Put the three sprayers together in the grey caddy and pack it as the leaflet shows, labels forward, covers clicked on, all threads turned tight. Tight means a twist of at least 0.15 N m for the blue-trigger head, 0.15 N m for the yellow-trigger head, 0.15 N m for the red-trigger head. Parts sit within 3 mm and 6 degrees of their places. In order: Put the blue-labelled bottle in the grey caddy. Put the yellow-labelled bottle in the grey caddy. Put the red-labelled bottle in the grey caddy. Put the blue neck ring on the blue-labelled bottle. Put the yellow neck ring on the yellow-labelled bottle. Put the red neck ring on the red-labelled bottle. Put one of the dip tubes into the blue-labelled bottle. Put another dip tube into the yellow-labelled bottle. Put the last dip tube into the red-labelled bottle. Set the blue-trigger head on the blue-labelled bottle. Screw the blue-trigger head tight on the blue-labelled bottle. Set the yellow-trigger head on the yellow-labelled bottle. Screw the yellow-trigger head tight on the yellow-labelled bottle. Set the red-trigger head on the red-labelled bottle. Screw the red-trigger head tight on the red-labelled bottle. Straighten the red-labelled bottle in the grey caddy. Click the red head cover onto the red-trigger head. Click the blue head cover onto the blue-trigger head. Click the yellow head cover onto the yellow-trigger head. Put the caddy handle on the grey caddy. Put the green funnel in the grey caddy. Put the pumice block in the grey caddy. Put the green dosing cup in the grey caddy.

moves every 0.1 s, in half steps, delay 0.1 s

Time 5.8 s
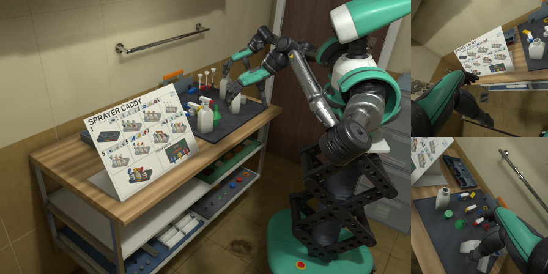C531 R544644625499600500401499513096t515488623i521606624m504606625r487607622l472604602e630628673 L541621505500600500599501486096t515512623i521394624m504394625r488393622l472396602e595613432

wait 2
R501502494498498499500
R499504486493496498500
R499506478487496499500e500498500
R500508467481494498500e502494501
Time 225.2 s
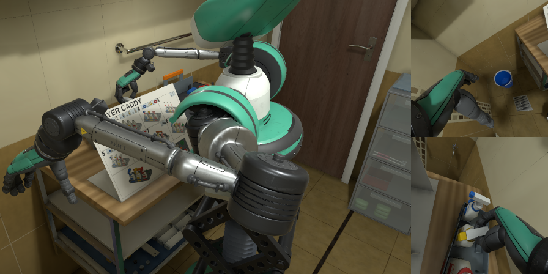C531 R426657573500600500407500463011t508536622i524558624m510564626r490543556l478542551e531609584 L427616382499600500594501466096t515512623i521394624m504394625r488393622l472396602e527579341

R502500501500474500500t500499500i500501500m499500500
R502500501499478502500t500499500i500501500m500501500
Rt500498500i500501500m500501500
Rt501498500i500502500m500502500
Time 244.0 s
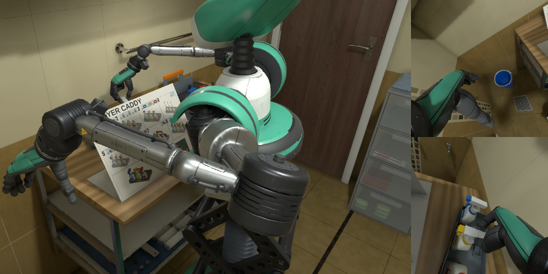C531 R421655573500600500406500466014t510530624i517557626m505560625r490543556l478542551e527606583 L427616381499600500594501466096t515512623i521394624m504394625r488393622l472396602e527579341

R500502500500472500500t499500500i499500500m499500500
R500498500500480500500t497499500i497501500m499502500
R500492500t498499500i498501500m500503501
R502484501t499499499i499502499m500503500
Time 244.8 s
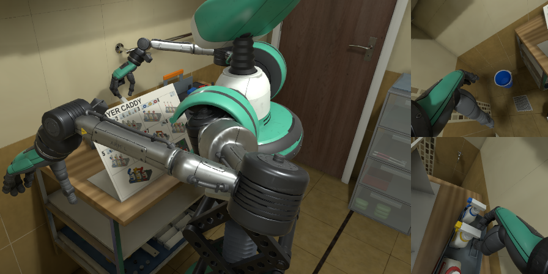C531 R423648575500600500410500457033t512522624i518568626m505570625r490542559l478540553e526606583 L427616382499600500594501466096t515512623i521394624m504394625r488393622l472396602e527579341

R556492557501558498500t502497500i504505500m501503500r500500504
R561502557500558500500i503502500m501501500r500500502l500500503
R562512555500558500500r500500502
R562516555502558501500i501500500l500500502
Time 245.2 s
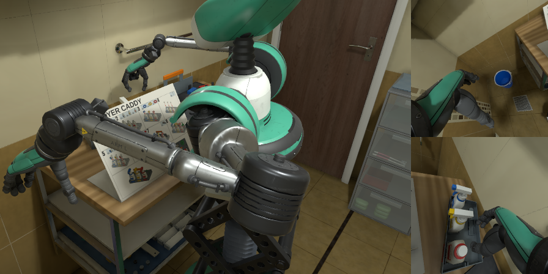C531 R434647587500600500400500497044t514517624i523576626m506576625r490541564l479539558e541603586 L427616382499600500594501466096t515512623i521394624m504394625r488393622l472396602e527579341

R561518557503558499500
R563520556501560498500r500499501
R563522556500560500500
R563522556500558500500
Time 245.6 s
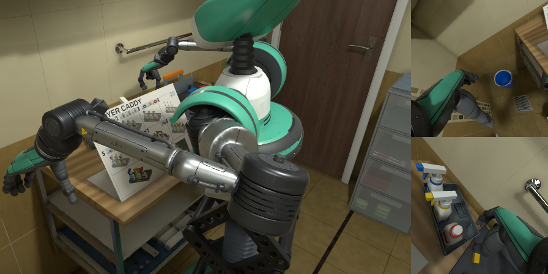C531 R447651599500600500408500539044t515517624i523576626m506576625r490541565l478539559e554601586 L427616382499600500594501465096t515512623i521394624m504394625r488393622l472396602e527579341

R563522556501558498500
R563522556501560498500
R563522556501560498500
R563522556500558500500
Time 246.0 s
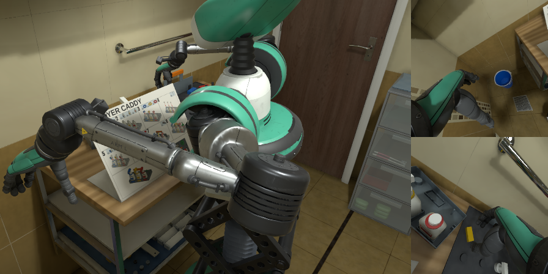C531 R461656610500600500432500574044t515517624i523576626m506576625r490540566l478539559e562599585 L427616382499600500594501465096t515512623i521394624m504394625r488393622l472396602e527579341

R563522556502558501500
R563524556503558499500
R563524556501558498500
R563524556501558498500
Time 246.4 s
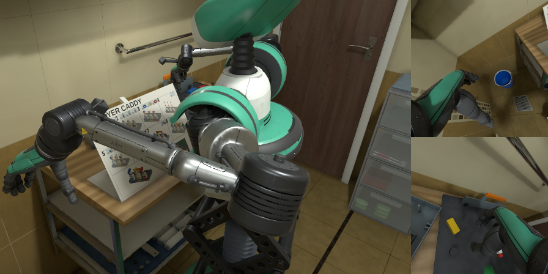C531 R474661622499600500469500595044t515517624i523576626m506576625r490540566l478539559e566598584 L427616382499600500594501465096t515512623i521394624m504394625r488393622l472396602e527579341

R563522556501560498500
R563522556501560498500
R565524557501558498500
R565524557501558498500
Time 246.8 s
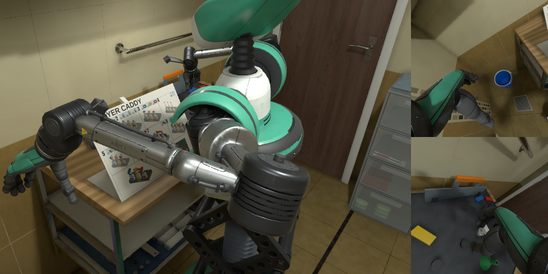C531 R487666634500600500512500599044t515517624i523576626m506576625r490540566l478539559e566599584 L427616382499600500594501466096t515512623i521394624m504394625r488393622l472396602e527579341

R565526557500558500500
R561528557502556501500
R552528547503546499500
R539526534501532498500
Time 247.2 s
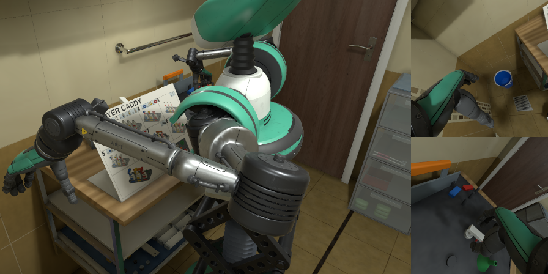C531 R501672646499600500550501586044t515517624i523576626m506576625r490540566l478539559e562601585 L427616382499600500594501466096t515512623i521394624m504394625r488393622l472396602e527579341

R520520517501518498500
R506514505
R500508500
hold
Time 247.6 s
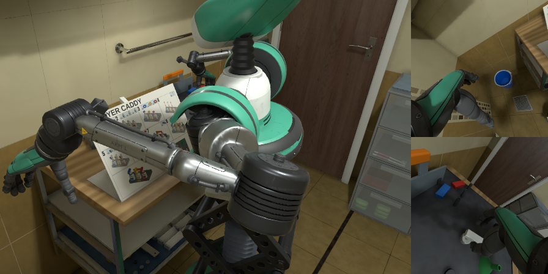C531 R504676650500600500560500580044t515517624i523576626m506576625r490540566l478539559e559603586 L427616382499600500594501466096t515512623i521394624m504394625r488393622l472396602e527579341

hold
hold
R501510498t500505500i500495500m500495500
R504522497
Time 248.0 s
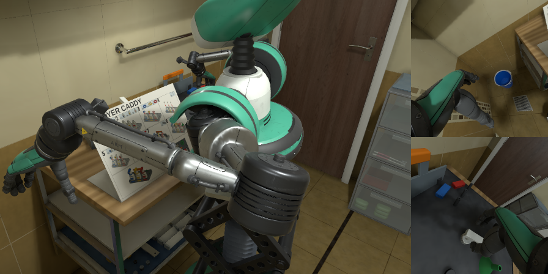C531 R504677650500600500560500580044t515517624i523576626m506576625r490540566l478539559e559603586 L427616382499600500594501466096t515512623i521394624m504394625r488393622l472396602e527579341

R503530499i500495500m500495500
R501532498t500504500i500495500m500495500
R501530498i500495500m500495500
R500522500t500503500i500495500m500495500
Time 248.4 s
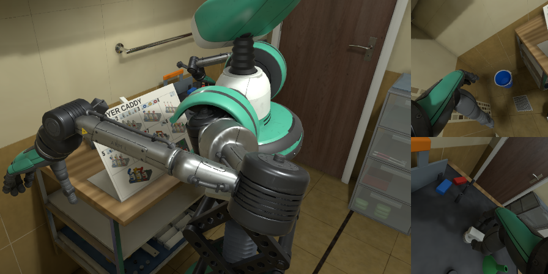C531 R505683649500600500560500580031t515523624i523569626m506569625r490540566l478539559e558604586 L427616382499600500594501466096t515512623i521394624m504394625r488393622l472396602e527579341

R500512500t500504500i500494500m500495500
R500504500t500504500i500494500m500495500
Rt500504500i500494500m500495500
R500498500t500504500i500494500m500495500
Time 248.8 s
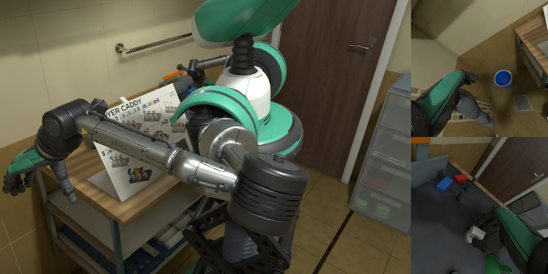C531 R505686649500600500560500580020t515527624i523562626m506563625r490540566l478539559e557605586 L427616382499600500594501465096t515512623i521394624m504394625r488393622l472396602e527579341

Rt500499500i500494500m500495500
Rt500504499i500498499m500498499
R498494499t501512497i499496497m500496497r500500498l501500498
R498486499t502519495i499494497m500494497r500500497
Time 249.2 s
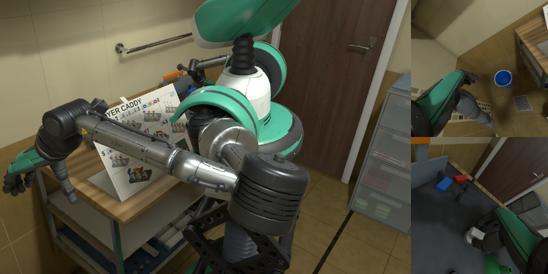C531 R505685649500600500560500580018t515527624i524558626m506560626r490540566l478539559e557605586 L427616382499600500594501465096t515512623i521394624m504394625r488393622l472396602e527579341

R488472489500498500500t502518495i499493497m500493497l501500497
R465460468500492500500i499491497m499492497r500500497
R442454447500488500500i498490497r500500497l501500498
R430458436500486500500l500500498
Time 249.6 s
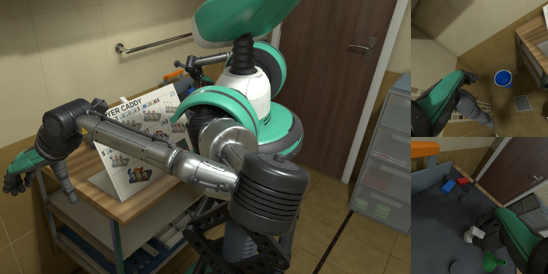C531 R500679645500600500557500582015t515529624i524559625m506560625r490540562l479539556e558604586 L427616382499600500594501466096t515512623i521394624m504394625r488393622l472396602e527579341

R424462433500484500500i498491497r500500497l500500498
R423464431498482499500
R426462430498482499500r500501497l500501498
R428458431499482502500
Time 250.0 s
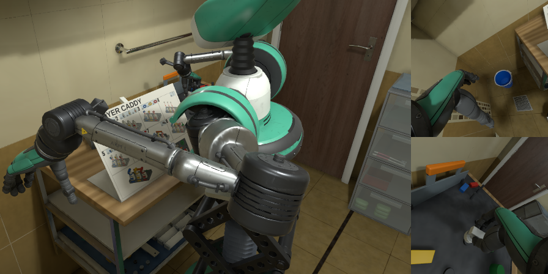C531 R485671630500600500547500589015t515529624i524559625m506560625r490540559l479539554e555604586 L427616382499600500594501466096t515512623i521394624m504394625r488393622l472396602e527579341

R430454432499482502500
R431452430498480499500t501517495r500501499l500501498e463500501
R432452428498480499500e459496501
R431454430500480500500
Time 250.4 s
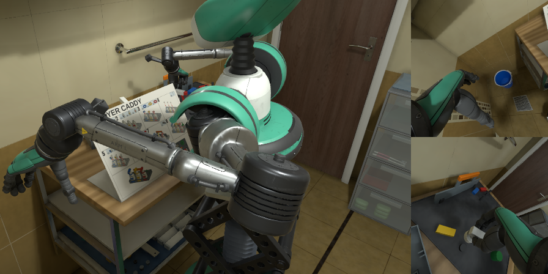C531 R470661616500600500534500594015t515529624i524559625m506560625r490541557l478541552e548605586 L427616382499600500594501466096t515512623i521394624m504394625r488393622l472396602e527579341

R431460430500478500500r499501499
R427460428500478500500
R427464428498476499500
R424468429498476499500
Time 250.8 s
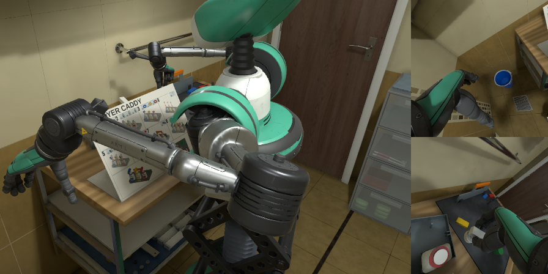C531 R455652600500600500519500598015t515529624i524559625m506560625r490542556l478541551e538606586 L427616382499600500594501466096t515512623i521394624m504394625r488393622l472396602e527579341

R431478437500478500500
R446490452499482502500
R467502469499490502500
R487508486
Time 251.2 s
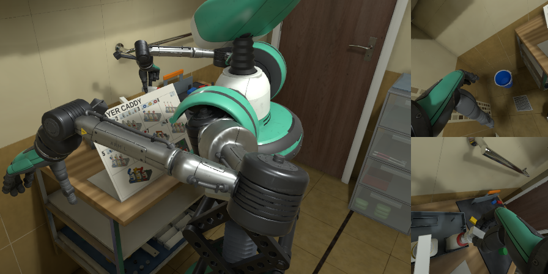C531 R442648588500600500504500600015t515529624i524559625m506560625r490542556l478541551e526607583 L427616381499600500594501465096t515512623i521394624m504394625r488393622l472396602e527579341

R499510497500498500500
hold
hold
hold
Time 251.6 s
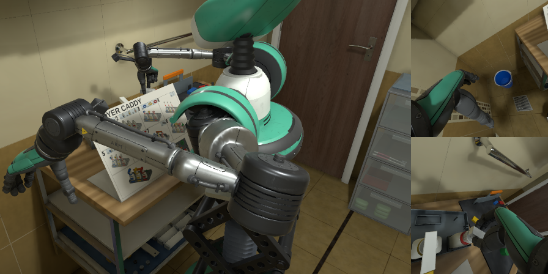C531 R442650588500600500503500600015t515529624i524559625m506560625r490542556l478541551e524608583 L427616382499600500594501466096t515512623i521394624m504394625r488393622l472396602e527579341

hold
hold
R502510505496500498500
R503520508493500496500
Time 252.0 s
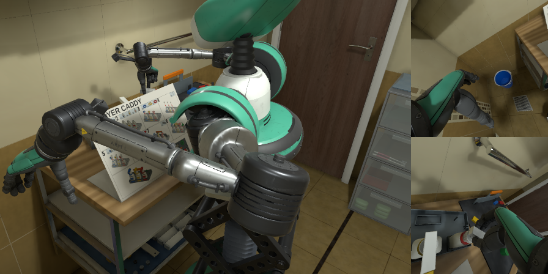C531 R442650588500600500503500600015t515529624i524559625m506560625r490542556l478541551e524608583 L427616382499600500594501466096t515512623i521394624m504394625r488393622l472396602e527579341

R503524508
R501522503e502500501
R500514500
R500504500
